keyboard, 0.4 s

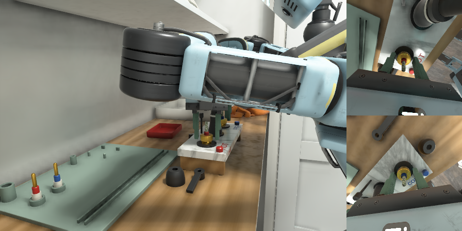R 168 196 829, 1 100 1, 80 -1 60, 46. L 87 196 643, -1 100 -1, 98 1 -22, 46. Base. Camera 287, -1 21 98, 100 3 0

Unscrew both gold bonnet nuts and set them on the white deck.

R> x24 L> x24
